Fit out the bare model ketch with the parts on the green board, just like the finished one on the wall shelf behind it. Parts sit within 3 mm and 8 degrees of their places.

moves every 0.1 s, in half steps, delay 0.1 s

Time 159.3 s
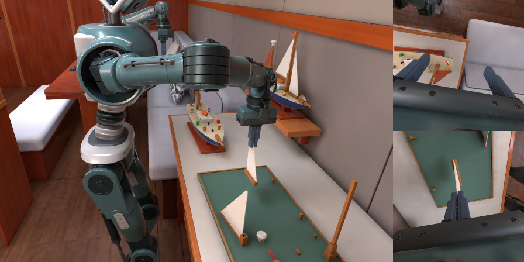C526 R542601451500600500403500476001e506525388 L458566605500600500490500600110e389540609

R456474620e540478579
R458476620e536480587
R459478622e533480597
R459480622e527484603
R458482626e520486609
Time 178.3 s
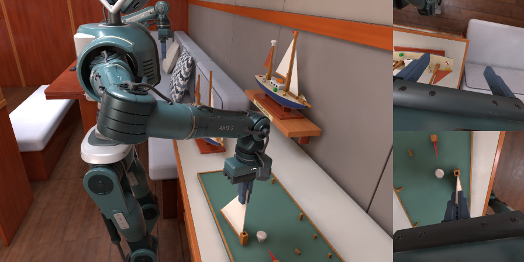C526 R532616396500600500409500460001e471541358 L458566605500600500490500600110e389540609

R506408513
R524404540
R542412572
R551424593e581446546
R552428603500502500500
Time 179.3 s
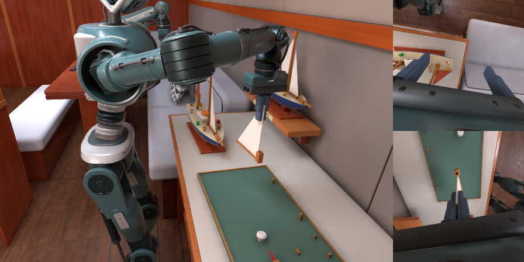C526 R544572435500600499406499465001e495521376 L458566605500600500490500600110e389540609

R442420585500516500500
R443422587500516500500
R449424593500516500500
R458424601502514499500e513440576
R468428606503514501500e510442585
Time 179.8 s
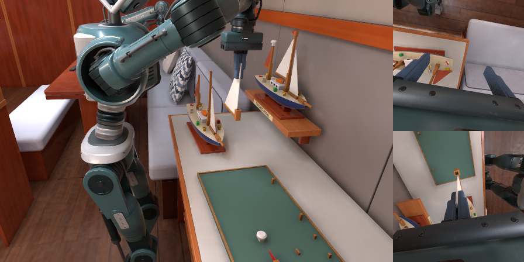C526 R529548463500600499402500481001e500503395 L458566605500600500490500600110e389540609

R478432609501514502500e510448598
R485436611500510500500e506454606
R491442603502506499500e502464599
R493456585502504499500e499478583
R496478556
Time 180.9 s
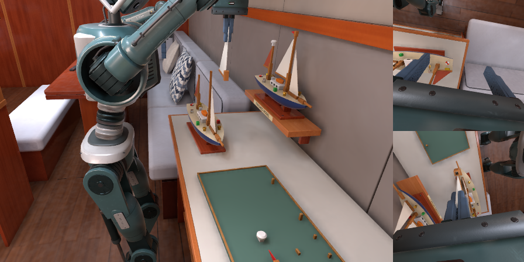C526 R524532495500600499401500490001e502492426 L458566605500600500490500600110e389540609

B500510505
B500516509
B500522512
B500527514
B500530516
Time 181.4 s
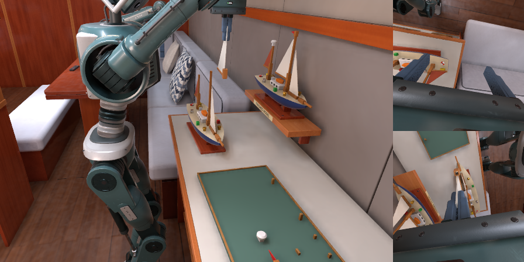C526 R524532504500600500401500487001e503492434 L454566612500600500488500599110e386540614

B500532517
B500533518
R500500500 B500534518
B500532517
B500529515
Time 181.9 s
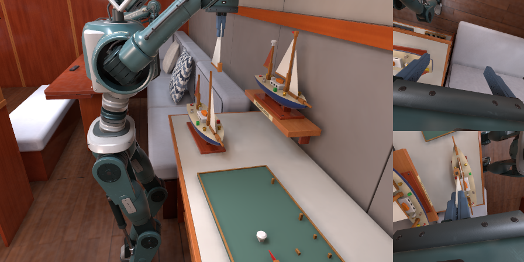C526 R520532531500600499402500480001e504492461 L443566634500600500481500598110e373540632

B500525514
B500520511
B500514507
B500508504
hold
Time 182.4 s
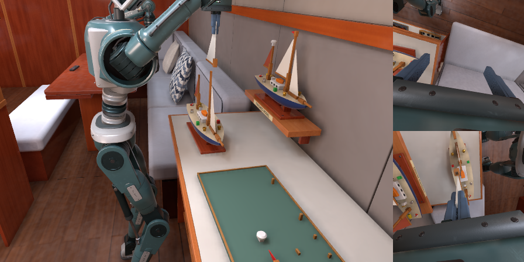C526 R517532546500600499403500476001e504492473 L436566645500600500477500597110e367540639

hold
hold
hold
hold
R498500501
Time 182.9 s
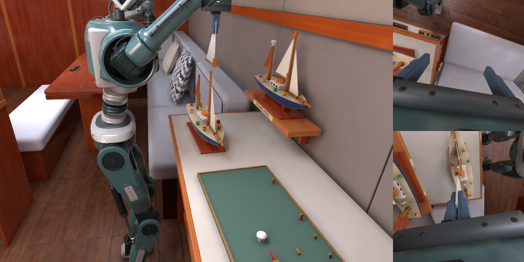C526 R517532546500600499403500476001e504492474 L436566645500600500476500597110e367540639

R495500498
R490500497
R489500498
R489500498
R489500498
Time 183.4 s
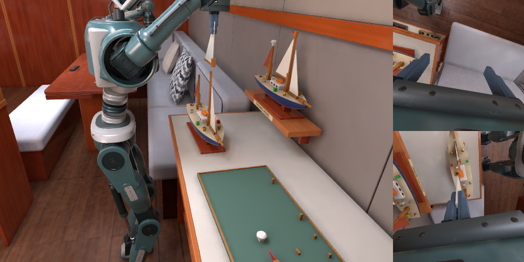C526 R515532546500600499403500476001e504492473 L435566645500600500476500597110e367540639

R490502497
R496506499
R500510500
R502512499
R502510499
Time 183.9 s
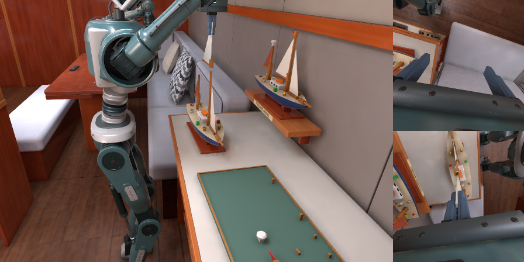C526 R513533545500600500403500476001e504492472 L435566645500600500476500597110e367540639

R500510500
R500510500
R500510500
R500510500
R500512500
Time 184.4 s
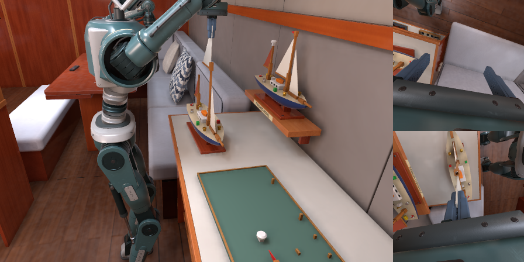C526 R513536545500600499403500476001e505493472 L435566645500600500476500597110e367540639

R500512500
R500510500
R500508500
hold
hold
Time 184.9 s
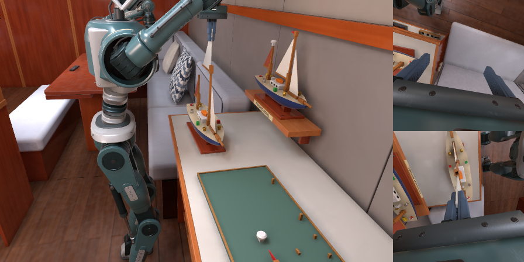C526 R513539545500600499403500476001e506494471 L435566645500600500476500597110e367540639

hold
R500522500e501500497
R500546500e507508496
R500572500e517522494
R500592500e522530497
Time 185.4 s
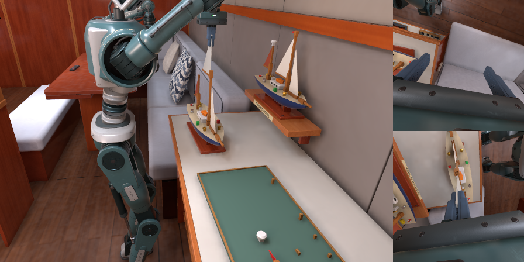C526 R513546545500600499403500476001e507494471 L435566645500600500476500597110e367540639

R501602497e523532499
R501600497e523534500
R499600498e523536505
R500598500e522536509
R500580500e518530509
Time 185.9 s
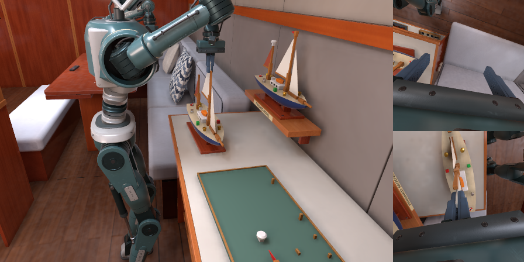C526 R513573545500600499403500476001e513504471 L435566645500600500476500597110e367540639

R499560498e511522509
R499538498
R500522500
hold
hold
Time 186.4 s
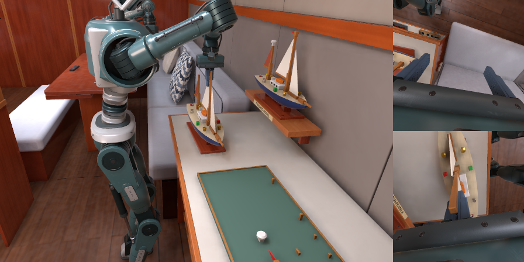C526 R513586545500600500403500476001e516509473 L435566645500600500476500597110e367540639

hold
R500500500500500500527
hold
hold
hold
hold
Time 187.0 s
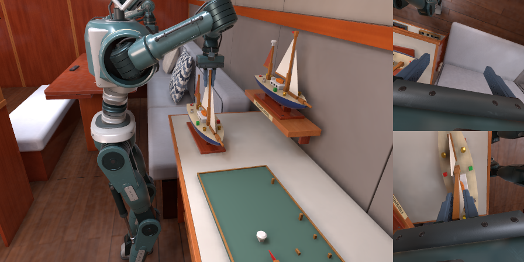C526 R513586545500600499403500476024e516509473 L435566645500600500476500597110e367540639

hold
R500498500
R500480500
R501462496
R508458468
R515466433
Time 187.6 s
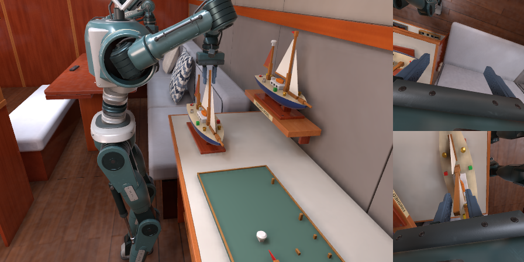C526 R513581544500600500403500476028e515508472 L435566645500600500476500597110e367540639

R524488403497500499500e487496407
R528514385496500499500e485508393
R529530380496500499500e483522394
R531540380496500499500e478530398
R530544384494500500500
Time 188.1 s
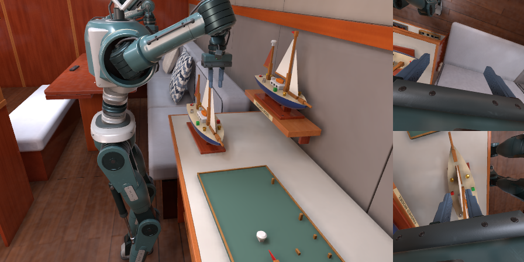C526 R519581518501600498403500476028e512509446 L435566645500600500476500597110e367540639

R531548386493500498500
R534552389493500498500
R536556388493500498500e462542426
R535558393493500498500e463552434
R536560395493500498500e462562439
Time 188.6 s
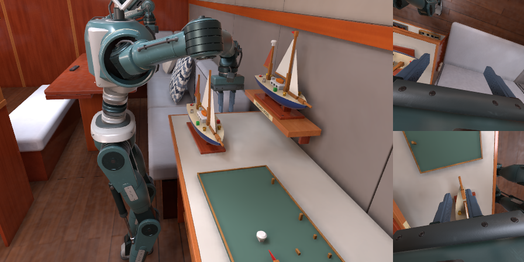C526 R529596484502600493403500476028e500524419 L435566645500600500476500597110e367540639

R539564396493502498500e464564449
R540568395493502498500
R539568398493500498500e468548467
R539566398492500496500e469542472
R537564397492500496500e474528479
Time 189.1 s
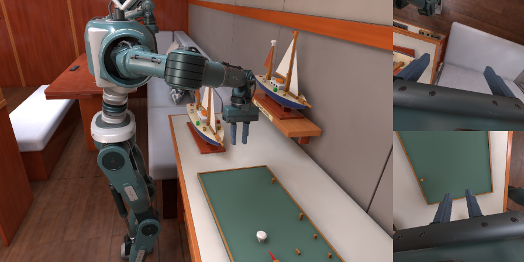C526 R538612459502599488403499476028e492537409 L435566645500600500476500597110e367540639

R534560395493500498500e477522482
R532554390493500498500e480524484
R529550387493500498500
R526544383495500498500
R523538382495500498500
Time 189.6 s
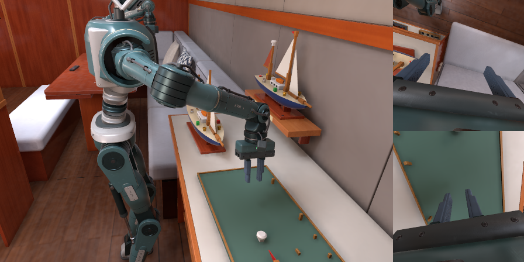C526 R547628429504598481403499476028e486543404 L435566645500600500476500597110e367540639

R519532382495500498500
R516526378495500498500
R513524377495500498500
R511522378
R510518393497500497500e518506509
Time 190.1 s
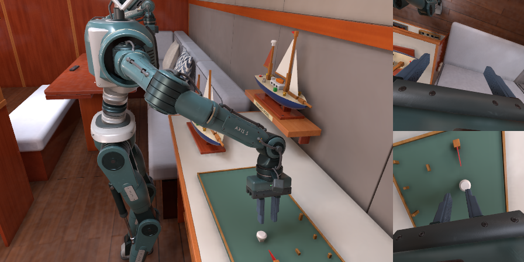C526 R552638392505597477403500477028e484547403 L435566645500600500476500597110e367540639

R510516410
R508514436497500499500
R504514461
R504508482
hold
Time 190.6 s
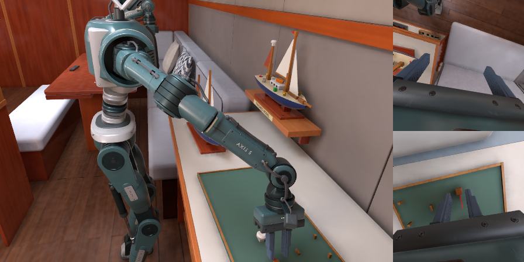C526 R553642373506597475403500477028e489550406 L435566645500600500476500597110e367540639

R500500500
hold
R498504501
R499518503
R499532503
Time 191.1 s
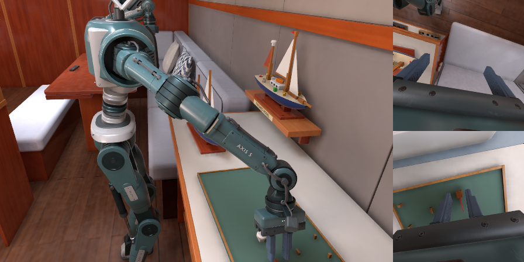C526 R553643373506597475403500477028e489550406 L435566645500600500476500597110e367540639

R501532502
R501526502
R500514500
hold
hold
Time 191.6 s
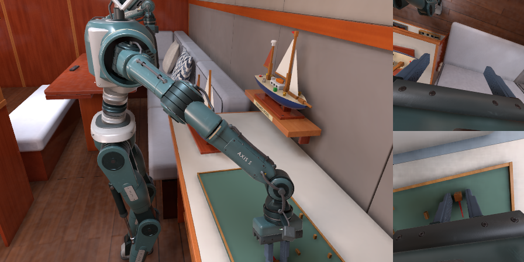C526 R553650373506597475403500477028e492554409 L435566645500600500476500597110e367540639

R500498500500500500472
hold
R500500500
hold
hold
hold
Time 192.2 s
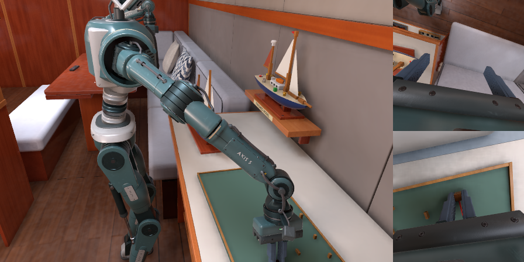C526 R553649373506597475403500477013e491554409 L435566645500600500476500597110e367540639

R500498500
R500480500
R498460507
R498450537
R498444568
R499440596
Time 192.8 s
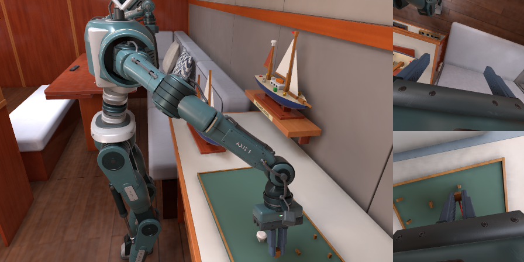C526 R553640379506597475403500477013e487549405 L435566645500600500476500597110e367540639

R500440612
R499442621
R500444623
R496446620498500501500
R493446623
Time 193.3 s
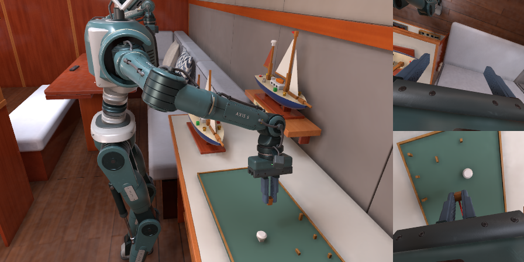C526 R553624409507596475403501477013e482545402 L435566645500600500476500597110e367540639

R493446621
R491448621
R489448622499500503500e547476533
R484446622498500501500
R482446620
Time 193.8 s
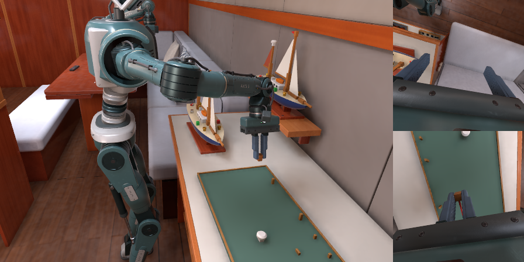C526 R550609443507596473403500476013e491541407 L435566645500600500476500597110e367540639

R481448618e556474553
R480446621498500501500e560462564
R477448618e555460570
R473448619e550462574
R472446615500498500500
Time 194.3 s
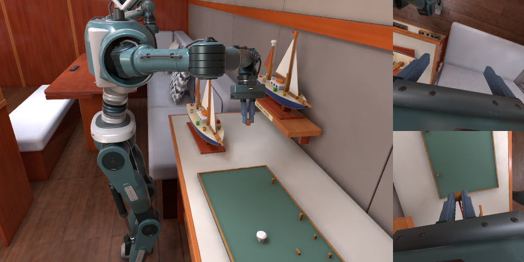C526 R544593478507595471403500477013e509530427 L435566646500600500476500597110e367540639

R468444617
R463446616500500500500
R458448613498500501500e528462596
R453446611e520456601
R449444610e507450601
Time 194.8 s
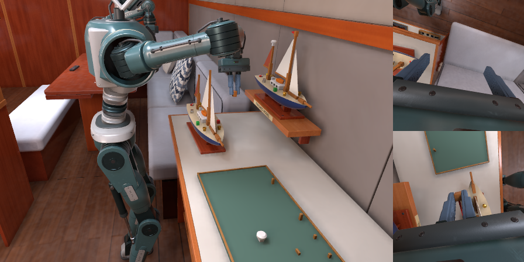C526 R535579507507595470403499476013e517522447 L436566645500600500476500597110e367540639

R445446605500500500500e491436603
R441448605e482440603
R438450603e481458599
R442460591e478470590
R452470576e469464576
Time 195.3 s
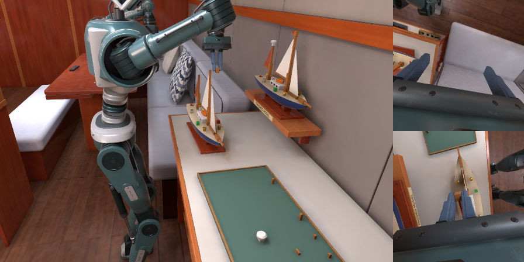C526 R519565536507595469403499476013e515508475 L435566646500600500476500597110e367540639

R469494551e476476553
R484512527
R494514508
hold
R502502499
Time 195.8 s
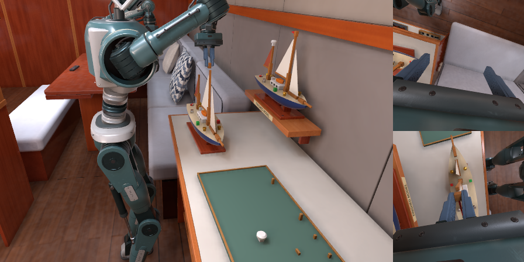C526 R513564545507595469403499476013e511504487 L436566645500600500476500597110e367540639

hold
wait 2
R501498497
R501498496
R502500493
R501500491
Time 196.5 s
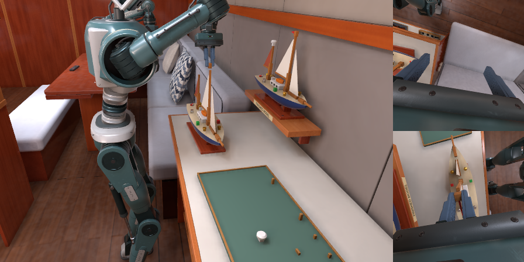C526 R513564545507595469403499476013e511504487 L435566645500600500476500597110e367540639

R503500490
R503498490
R502502493
R501506497
R500510500
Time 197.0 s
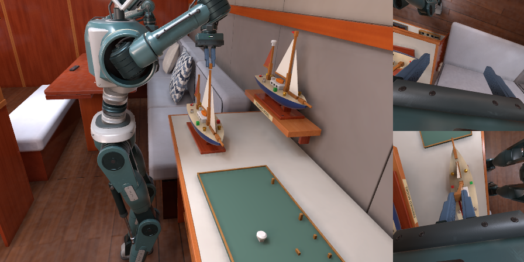C526 R514564543507595469403499476013e512504485 L435566645500600500476500597110e367540639

R500510500
R500510500
R499510498
R499510498
R500510500
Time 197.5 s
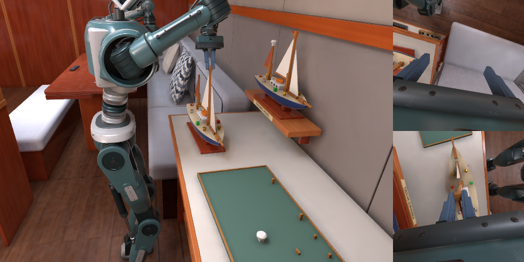C526 R514567542507595469403499476013e513505485 L435566645500600500476500597110e367540639

R500508500
R500504500
hold
hold
R500502500500500500529
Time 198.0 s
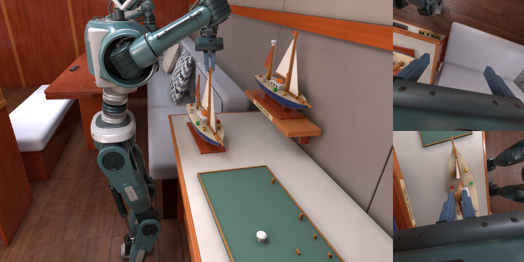C526 R514568542507595469403499476013e513506485 L435566645500600500476500597110e367540639

hold
hold
hold
hold
hold
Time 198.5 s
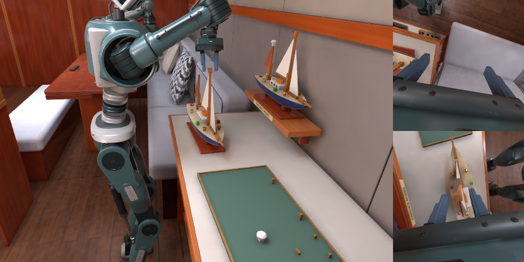C526 R514569542507595469403499476042e513506485 L435566645500600500476500597110e367540639

R500488500
R499470498
R503470478500502500500
R506486443500506500500e500486445
R508514413500512500500e506494418
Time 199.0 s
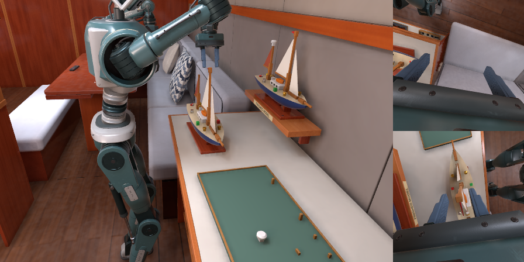C526 R514564539507595469403499477042e512504483 L435566646500600500476500597110e367540639

R509540397500516500500e510512406
R510556393500518500500e510524399
R511562395500520500500e504530401
R513564396500524500500e498534401
R515564396503526501500e490538402
